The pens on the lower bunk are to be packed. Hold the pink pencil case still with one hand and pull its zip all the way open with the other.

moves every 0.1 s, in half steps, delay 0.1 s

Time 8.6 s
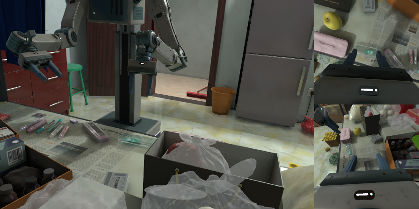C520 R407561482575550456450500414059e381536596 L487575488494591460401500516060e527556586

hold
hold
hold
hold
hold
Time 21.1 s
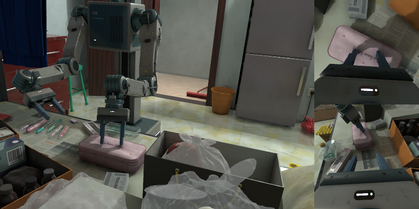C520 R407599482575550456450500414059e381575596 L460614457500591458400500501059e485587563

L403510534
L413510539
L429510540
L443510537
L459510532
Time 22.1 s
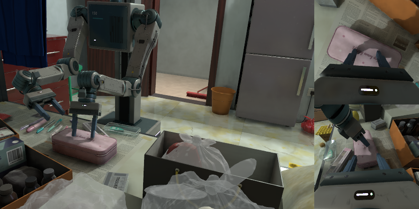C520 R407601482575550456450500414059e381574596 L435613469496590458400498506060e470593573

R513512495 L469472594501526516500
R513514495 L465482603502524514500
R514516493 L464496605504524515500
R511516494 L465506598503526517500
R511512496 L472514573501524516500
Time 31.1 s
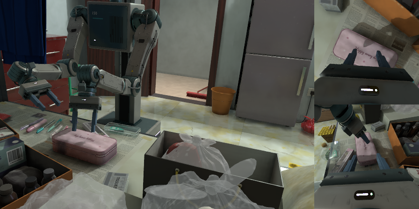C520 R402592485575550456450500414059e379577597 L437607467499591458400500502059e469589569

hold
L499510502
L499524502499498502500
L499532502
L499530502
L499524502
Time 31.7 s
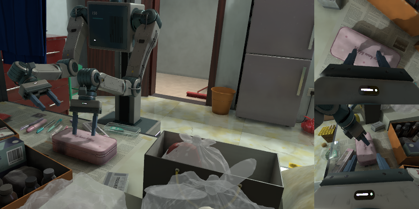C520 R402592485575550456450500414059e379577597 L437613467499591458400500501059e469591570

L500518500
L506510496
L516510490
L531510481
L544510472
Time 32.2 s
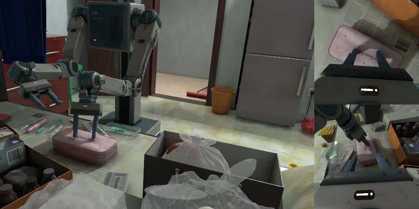C520 R401591486575550456450500414059e379577597 L439614465499590457400500501059e471590570

L559510468503500499500
L572510465
L587510465
L598512469
L607512479503500499500
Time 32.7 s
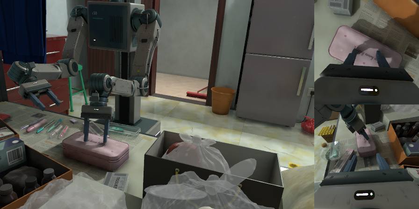C520 R402591486575550456450500414059e379577597 L454614458499591458400500502059e482588564

L610512492504500500500
L611512508
L612512519
L608512533
L604512542504500500500
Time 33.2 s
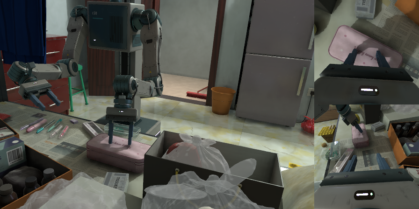C520 R402591486575550456450500414059e379577597 L477614459499591459400499502059e502589565

L600512551
L597512556
L596512558504498500500
L597512556507498499500
L600512551
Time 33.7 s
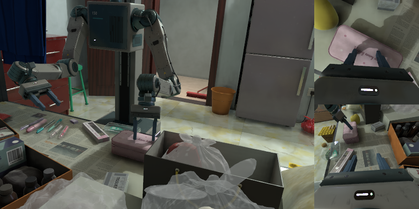C520 R402591486575550456450500414059e379577597 L498614470499592460400500502059e526589575

L602512546
L606512534504500500500
L609514522
L611514508504500500500
L611514499
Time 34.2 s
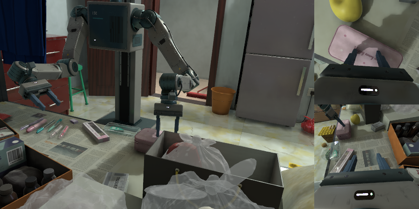C520 R402591486575550456450500414059e379576597 L520614476499592461400499502058e549579582

L605514492504498500500
L594514487504498500500
L580514484
L569514486
L552514489503500499500
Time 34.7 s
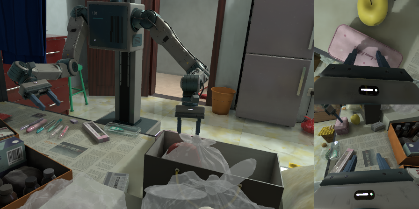C520 R402591486575550456450500414059e379576597 L539614473499593463400499502058e558570582

L539510492
L518498500500500500500
L493480510497502501500
L458460529496506500500
L425444547494508499500
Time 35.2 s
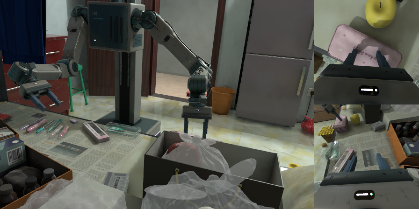C520 R402592485575550457450500414059e379577597 L541612474498593463400499503059e561568583

L400446559493508501500
L388462565493506501500
L385478566495506502500
L383486567495506502500
L380492568496506500500
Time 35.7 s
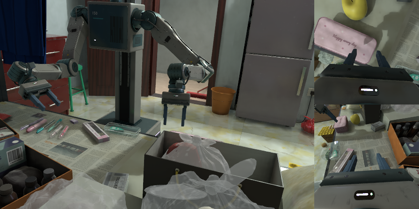C520 R402592485575550456450500414059e379577597 L517604487496591458400499508059e562571589

L380498568496504500500
L379506565496504500500
L380512563495504502500
L381518561495506502500
L383522562
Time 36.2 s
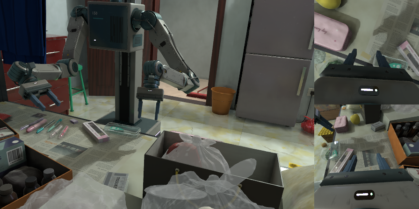C520 R402592485575550456450500414059e379577597 L490606502494589454401499512059e542591595

L384530559496504500500
L391532555496504500500
L411530544
L436524532498504499500
L466514517
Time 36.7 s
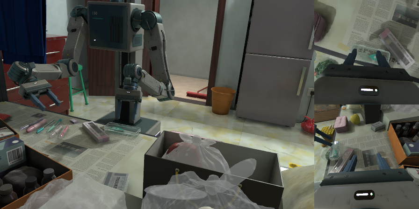C520 R402591486575550456450500414059e379577597 L468613513493588452401500515059e512608608

hold
hold
hold
hold
L499512497
L498528495
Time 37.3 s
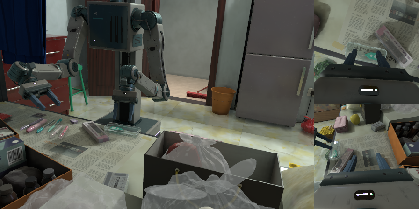C520 R402592485575550456450500414059e379577597 L467614513492588452401500516059e509609609

L498536495
L499534497
L498528499
L501520498
L506510492
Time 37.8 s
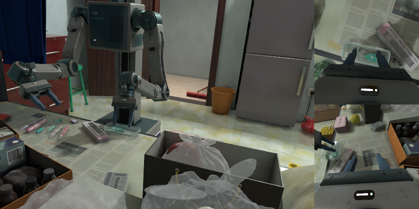C520 R402592485575550456450500414059e379577597 L466622512492588452401500516059e509609612

L517504482
L529504465503500499500
L541504451504500500500
L547504442507500499500
L549504441507500499500
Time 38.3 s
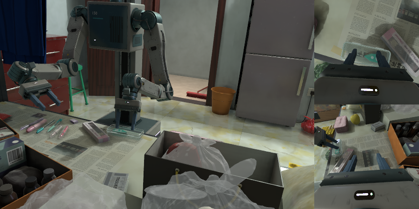C520 R402591486575550456450500414059e379576597 L472622504492588454401499516059e516606604

L549504441
L549504441505500498500
L549504441505500498500
L547504442507500499500
L540504452
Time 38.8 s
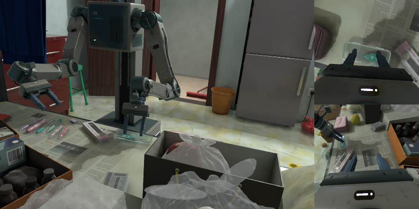C520 R402591486575550456450500414059e379577597 L483622491493590458401500516059e524599592

L531502466
L519484482
L510460493
L503428504
L500404513496500500500
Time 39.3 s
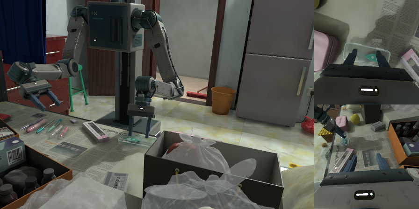C520 R402592485575550456450500414059e379577597 L487617487493591459401499516059e527595587

L501396521
L504398524496500500500
L504412524
L502430523
L501456516
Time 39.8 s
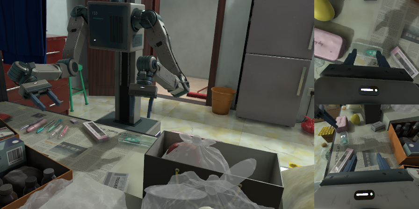C520 R402592485575550456450500414059e379577597 L488597491493590457401500516059e534590583

hold
hold
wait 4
L497496501
hold
hold
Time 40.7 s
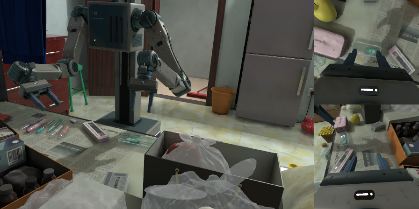C520 R402592485575550456450500414059e379577597 L488594492493590457401500516059e535589582

hold
hold
hold
hold
hold
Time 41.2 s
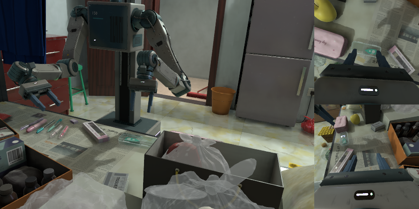C520 R402592485575550456450500414059e379577597 L488594492493590457401500516059e535589582

hold
hold
hold
hold
hold
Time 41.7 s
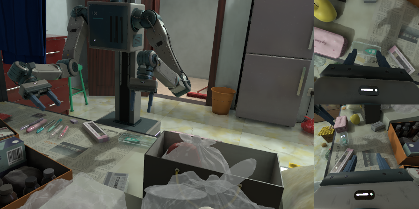C520 R402592485575550456450500414059e379577597 L488594492493590457401500516059e535589582

done
